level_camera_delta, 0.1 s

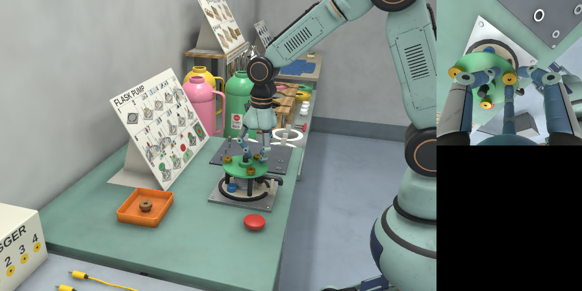R 122 467 973, 0 100 0, 98 0 -20, 34, tips 0 -25 147, 22 12 146, -22 12 147. Base. Camera 568, 1 41 91, 100 -1 0

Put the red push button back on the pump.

R500499500500500500504t500498500i501501500m499500499 B500500500
